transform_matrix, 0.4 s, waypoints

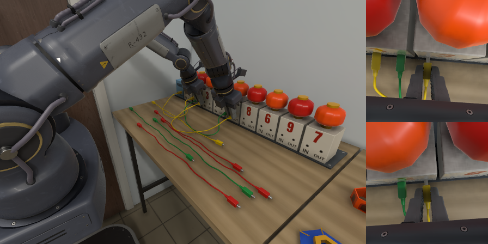R 673 -57 50, 41 4 -91, 0 -100 -4, 11. L 673 138 50, 41 1 -91, 0 -100 -1, 11. Base. Camera 143 -515 379, 49 74 -46, 82 -57 -5
right matrix: 0.911 0.000 0.411 0.673 -0.016 -0.999 0.037 -0.057 0.411 -0.040 -0.911 0.050; gripper: 0.011
left matrix: 0.911 -0.001 0.413 0.673 -0.006 -1.000 0.011 0.138 0.413 -0.012 -0.911 0.050; gripper: 0.011
base: 0.000 0.000 0.000

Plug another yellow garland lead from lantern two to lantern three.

right matrix: 0.905 -0.001 0.425 0.689 -0.016 -0.999 0.031 -0.058 0.424 -0.035 -0.905 0.052; gripper: 0.000
left matrix: 0.906 -0.008 0.424 0.690 -0.014 -1.000 0.011 0.138 0.424 -0.016 -0.906 0.052; gripper: 0.000
base: 0.001 0.000 -0.001
